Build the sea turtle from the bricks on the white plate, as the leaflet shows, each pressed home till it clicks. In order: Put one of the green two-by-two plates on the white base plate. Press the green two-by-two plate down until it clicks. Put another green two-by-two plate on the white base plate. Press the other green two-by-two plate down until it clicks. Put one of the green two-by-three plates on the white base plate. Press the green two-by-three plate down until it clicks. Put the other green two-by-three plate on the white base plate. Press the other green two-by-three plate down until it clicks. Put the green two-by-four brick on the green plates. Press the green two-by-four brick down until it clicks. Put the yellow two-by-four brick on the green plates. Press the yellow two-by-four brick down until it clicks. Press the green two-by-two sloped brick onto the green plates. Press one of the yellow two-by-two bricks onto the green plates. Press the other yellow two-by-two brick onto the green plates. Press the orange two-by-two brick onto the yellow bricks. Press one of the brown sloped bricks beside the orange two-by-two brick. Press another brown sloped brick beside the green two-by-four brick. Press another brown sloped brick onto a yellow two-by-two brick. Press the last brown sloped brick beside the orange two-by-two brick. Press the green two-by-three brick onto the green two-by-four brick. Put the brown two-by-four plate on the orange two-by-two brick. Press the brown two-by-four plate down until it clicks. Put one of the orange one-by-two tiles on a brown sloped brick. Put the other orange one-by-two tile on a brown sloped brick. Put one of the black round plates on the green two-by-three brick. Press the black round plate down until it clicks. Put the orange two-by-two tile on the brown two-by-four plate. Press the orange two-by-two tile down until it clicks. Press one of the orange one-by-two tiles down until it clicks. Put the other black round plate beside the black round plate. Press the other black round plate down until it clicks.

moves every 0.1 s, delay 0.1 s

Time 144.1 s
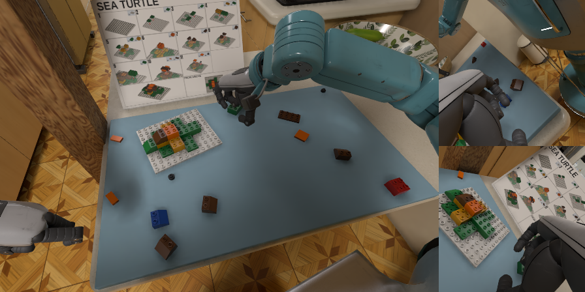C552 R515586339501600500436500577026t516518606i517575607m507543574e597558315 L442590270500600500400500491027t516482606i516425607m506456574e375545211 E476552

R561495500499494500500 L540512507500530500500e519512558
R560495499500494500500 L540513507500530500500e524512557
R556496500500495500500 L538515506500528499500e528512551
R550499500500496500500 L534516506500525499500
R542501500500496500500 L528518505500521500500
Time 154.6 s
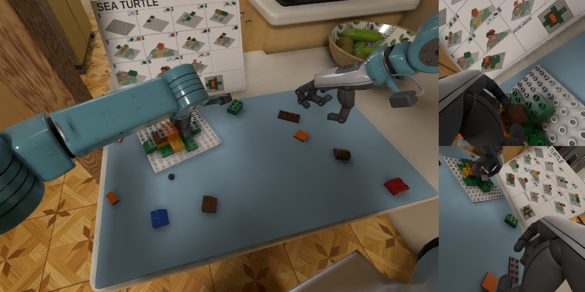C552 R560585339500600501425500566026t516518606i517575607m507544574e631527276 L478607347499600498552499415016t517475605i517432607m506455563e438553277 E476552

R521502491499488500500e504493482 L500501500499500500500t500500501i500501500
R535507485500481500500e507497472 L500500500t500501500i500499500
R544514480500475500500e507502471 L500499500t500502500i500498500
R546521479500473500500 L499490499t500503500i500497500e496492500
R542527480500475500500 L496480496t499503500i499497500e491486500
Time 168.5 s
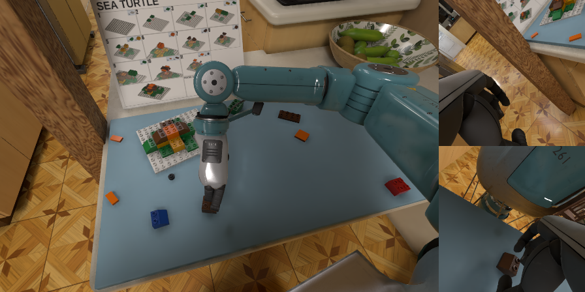C552 R502605301500600500491500400026t516518606i516575608m507543574e571560324 L386585262500600500498500400026t516482606i516424608m506456574e384537166 E476552

R492505489
R489510486500499500500
R490514487
R494516492
R498514497
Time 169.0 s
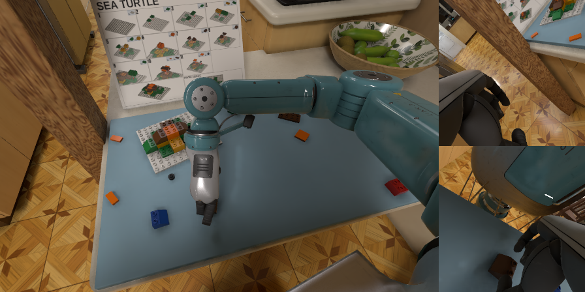C552 R498611295500600500492500400026t516518606i516575608m507543574e566563323 L386585262500600500498500400026t516482606i516424608m506456574e384537166 E476552

R500508500
hold
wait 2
Rt501505500i501495500
hold
Ri501495500
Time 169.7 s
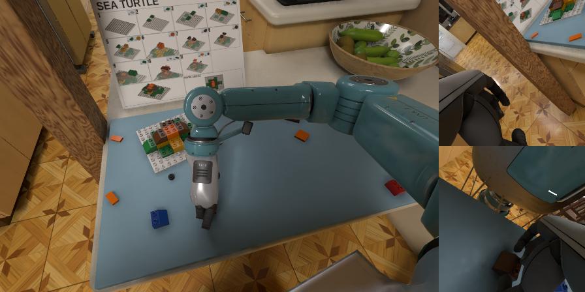C552 R498613295500600500492500400023t516520606i517573608m507543574e566564322 L386585262500600500498500400026t516482606i516424608m506456574e384537166 E476552

Ri500495500
Ri500495500
Rt500502500i500495500
Rt500500499i500499499
Rt500503499i501496498m500500498
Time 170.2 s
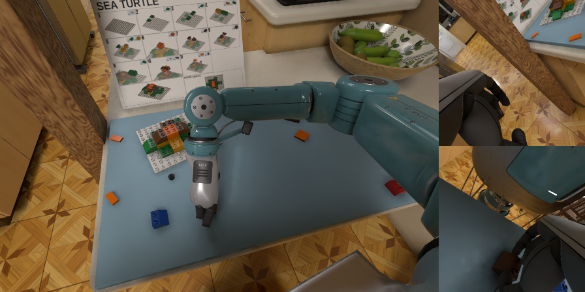C552 R498612295500600500492500400017t517523607i517567608m507543574e566564322 L386585262500600500498500400026t516482606i516424608m506456574e384537166 E476552

Rt500507498i501493497m500500497
Ri501493497m500500497
R500498500t501509497i502491496m500500497
R500494500m500500497
R500490500m500500497
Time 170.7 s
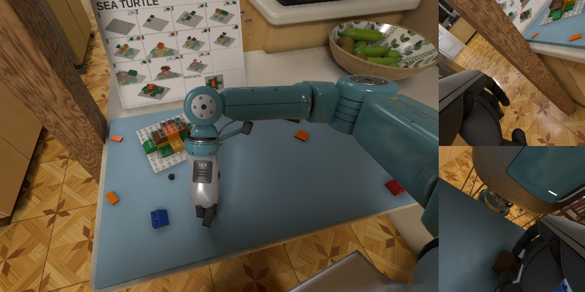C552 R498612295500600500492500400016t517525607i517567608m507544571e566564322 L386585262500600500498500400026t516482606i516424608m506456574e384537166 E476552

R500486500m500500497
R500486500
R500488500i501490496m500500497
R500492500e499493502
Rm500500497
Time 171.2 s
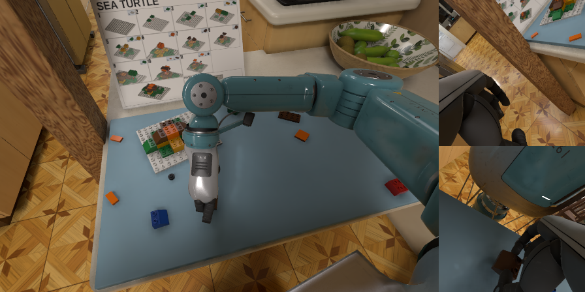C552 R498606295500600500492500400015t518525607i518567608m507544566e566562323 L386585262500600500498500400026t516482606i516424608m506456574e384537166 E476552

hold
hold
R495495508500505500500m500501499
R490489517500512500500
R484488530501520500500
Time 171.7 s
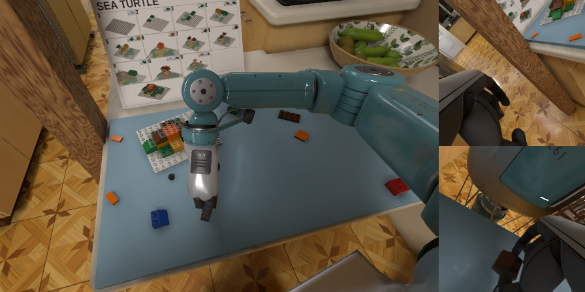C552 R497604296500600500489500401015t518525607i517567608m507544563e566560324 L386585262500600500498500400026t516482606i516424608m506456574e384537166 E476552

R479491539501526500500
R476494545501529500500
R475496545501530500500e495492502
R476497542501528500500e494492503
R479499538502526500500e493494502
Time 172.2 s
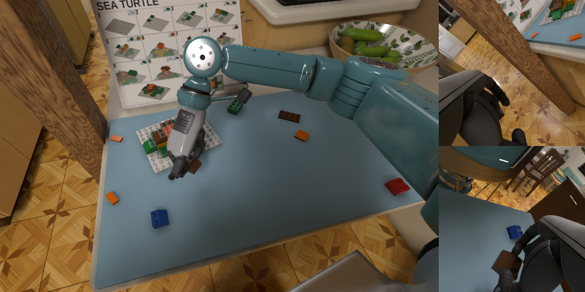C552 R486600316501600500446501416016t518525607i517567608m507545563e565557325 L386585262500600500498500400026t516482606i516424608m506456574e384537166 E476552

R482501533502522500500
R484501529501519500500
R487503523501516500500
R490505518501512500500
R494507510501507500500
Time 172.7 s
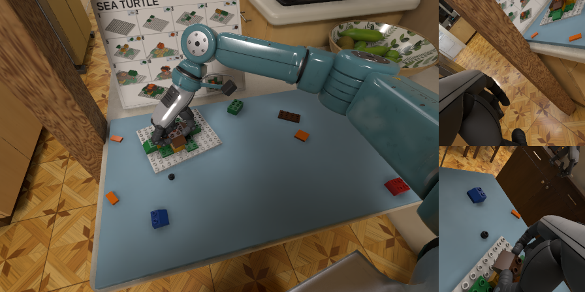C552 R477600333502600501418502443016t518525607i517567608m507545563e561555325 L386585262500600500498500400026t516482606i516424608m506456574e384537166 E476552

R498508503
R500506501
R500503500
hold
hold
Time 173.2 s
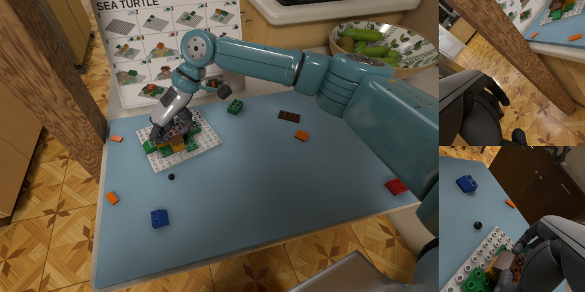C552 R476603336502600502415503448016t518525607i517567608m507545563e559556325 L386585262500600500498500400026t516482606i516424608m506456574e384537166 E476552

hold
R500501501
R500501501501500500500
R499501501
R499501501
R500502500
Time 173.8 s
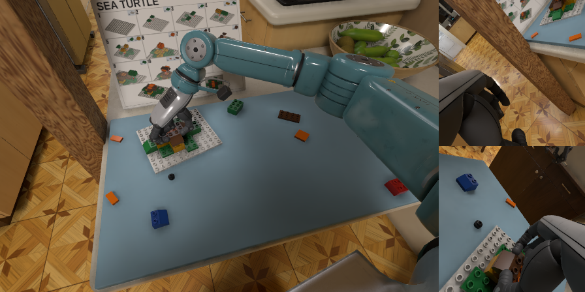C552 R475604336502600503415503448016t518525607i517567608m507545563e559556325 L386585262500600500498500400026t516482606i516424608m506456574e384537166 E476552

R500503500
R500503500
R500503501
R500503500
R500503500
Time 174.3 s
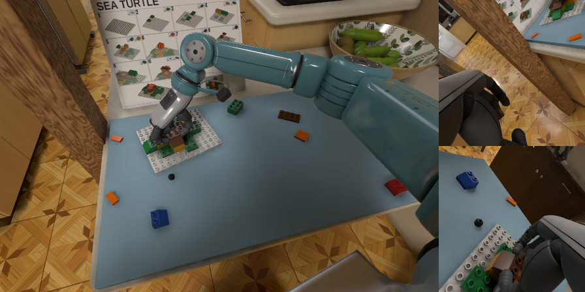C552 R475605337502600503415503448016t518525607i517567608m507545563e559557325 L386585262500600500498500400026t516482606i516424608m506456574e384537166 E476552

R500503500
R500503500
hold
hold
R501505500t500513495i502486494
R502507500t500517493i503482492
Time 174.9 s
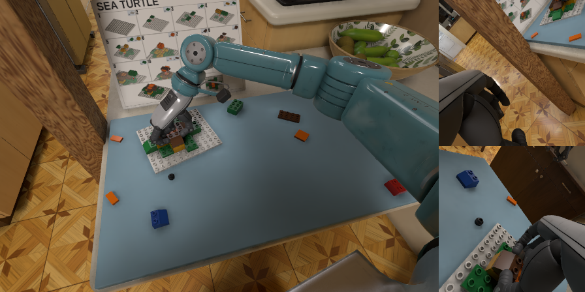C552 R475606337502600503415503448016t518525607i517567608m507545563e559557325 L386585262500600500498500400026t516482606i516424608m506456574e384537166 E476552

R502510499500500499500
R503513499t501518492i504482491
R503513499500500498500
R503515499
R503514499
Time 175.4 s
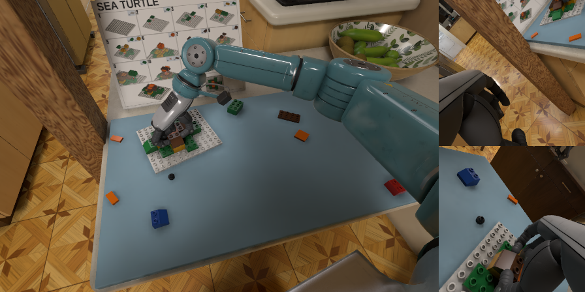C552 R475607337502600503414504448016t517525606i520567608m507545563e559558325 L386585262500600500498500400026t516482606i516424608m506456574e384537166 E476552

hold
hold
R502506499t501513496i500485494
R501501500500499499500t500504499i499495499
Rt500499500i500501500
R500499500t500498500
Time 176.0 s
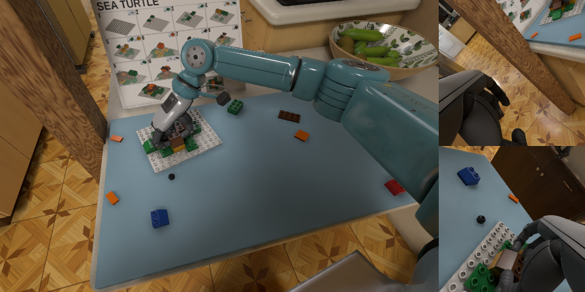C552 R476607337503600503414504449016t517525606i520567608m507545563e559558325 L386585262500600500498500400026t516482606i516424608m506456574e384537166 E476552

R500490500t500497500i501502500e501492502
R502479502500501500500t500497500i501502500e504487503
R512473509500509501500t500495500i500506500m500500502e517486503
R524475517500517501500i498506500m500499506e531487501
R534483524499524501500i497504500
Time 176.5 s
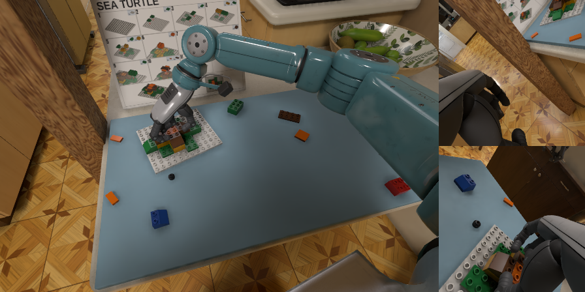C552 R478600338503600503412504453021t517521606i521571608m507545563e562554326 L386585262500600500498500400026t516482606i516424608m506456574e384537166 E476552

R538492527499527501500i497502500m500500506
R540499529499529501500i497500500m500500506
R540501529499529501500i498500500
R541504528500529501500
R540506528500528501500e533495488
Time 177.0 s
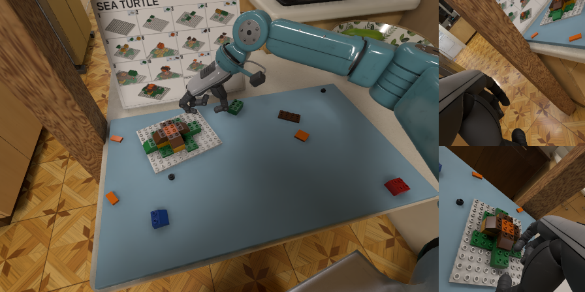C552 R497596352502600500400502500026t517519606i517575608m507544573e584551322 L386585262500600500498500400026t516482606i516424608m506456574e384537166 E476552

R536508526500525501500
R531510522500522500500
R526513518500519500500
R520515514500515500500m500500501
R513514509500509500500
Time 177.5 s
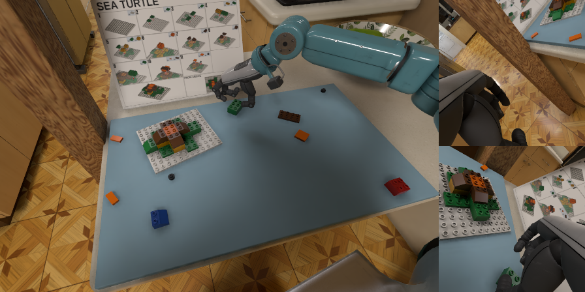C552 R515600365500600500410501543026t517519606i516575608m507544574e597551317 L386585262500600500498500400026t516482606i516424608m506456574e384537166 E476552

R507512505500505500500
R503507502
hold
hold
hold
R496502506
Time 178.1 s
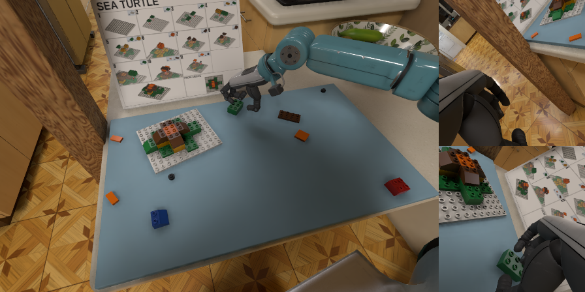C552 R519605367500600500414500551026t517519606i516575608m507544574e599552315 L386585262500600500498500400026t516482606i516424608m506456574e384537166 E476552

R492505512501500500500
R491510515
R492514514
R495515509
R498513503
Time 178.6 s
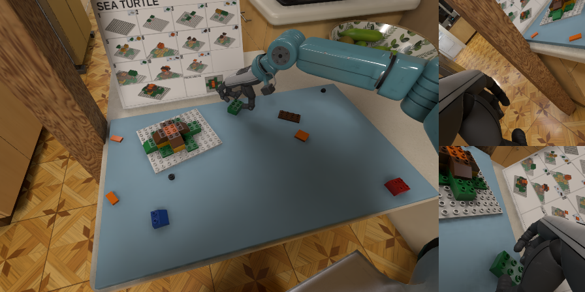C552 R515610373500600500414500551026t517519606i516575608m507544574e592555318 L386585262500600500498500400026t516482606i516424608m506456574e384537166 E476552

R500508500
hold
hold
hold
Rt500505500i500495500
hold
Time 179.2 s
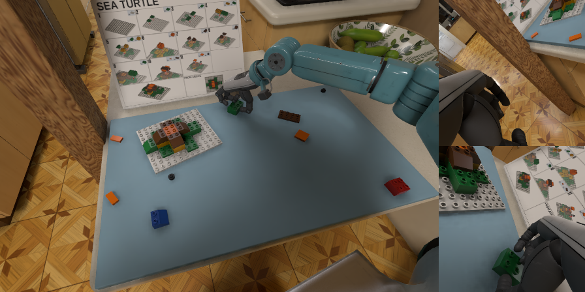C552 R515613374500600500414500551026t517519606i516575608m507544574e592556318 L386585262500600500498500400026t516482606i516424608m506456574e384537166 E476552

Rt500504500i500495500
Ri500495500
Ri500495500
Rt501502500i501495500
Rt500499500i500499500
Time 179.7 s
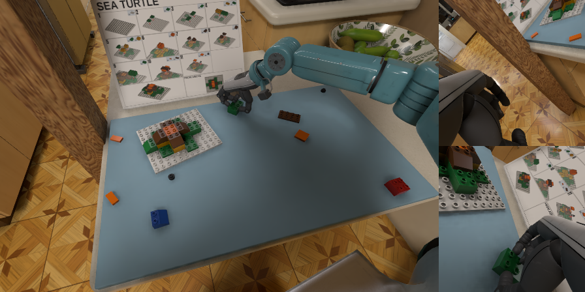C552 R515613374500600500414500551017t517523606i517567608m507544574e592556318 L386585262500600500498500400026t516482606i516424608m506456574e384537166 E476552

Rt500503499i500497498m500500498
Rt500507498i501494497m500500497
Rt500508497i501493496m500500497
R500498500t501509498i502491497m500500497
R500494500m500500497
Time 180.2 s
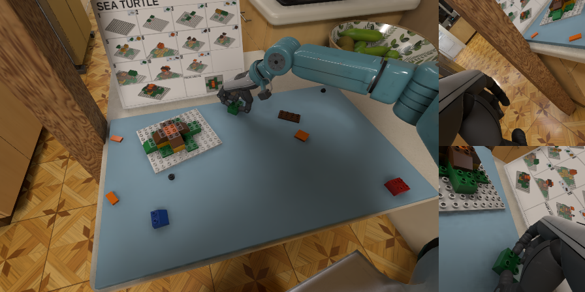C552 R515613373500600500414500551016t517525606i517567607m507544571e592556318 L386585262500600500498500400026t516482606i516424608m506456574e384537166 E476552

R500489500t501508497m500500497
R500486500m500500497
R500486500e502491501
R500488500t500508497m500500497
R500492500
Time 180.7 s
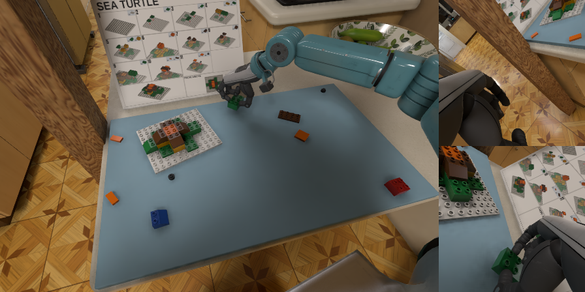C552 R515607373500600500414500551015t518525607i518567608m507544567e593553318 L386585262500600500498500400026t516482606i516424608m506456574e384537166 E476552

Ri501490496m500500497
R500499500
hold
Rm500501498
R496497498500502500500
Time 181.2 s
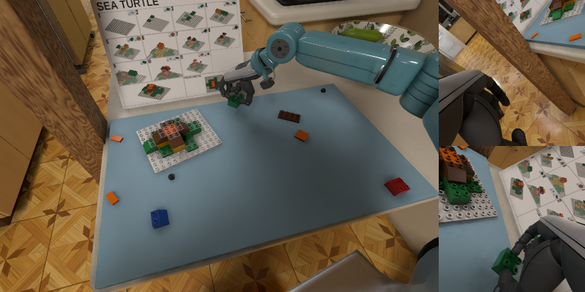C552 R515605373500600500414500551015t518525607i518567608m507544564e593552318 L386585262500600500498500400026t516482606i516424608m506456574e384537166 E476552

R489492493500505500500
R479488484500510500500
R468489476500516499500
R461492472499519499500
R461495472499519500500
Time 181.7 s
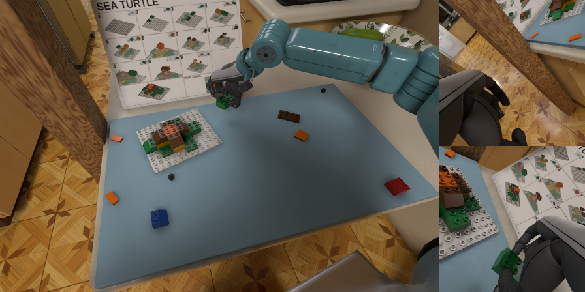C552 R503601364501600500427501568016t518525607i518567608m507545562e588552321 L386585262500600500498500400026t516482606i516424608m506456574e384537166 E476552

R465496474500518500500
R469498477500516500500e470502509
R474501481499513500500e472501507
R479504485499510500500
R486505490500507500500
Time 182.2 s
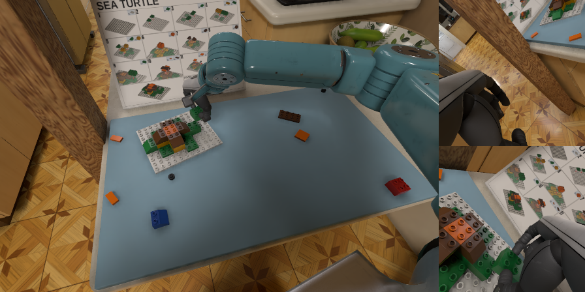C552 R488600354501600499446502584016t518525607i518567608m507545562e576553324 L386585262500600500498500400026t516482606i516424608m506456574e384537166 E476552

R494508495
R499508499
R501505500
hold
hold
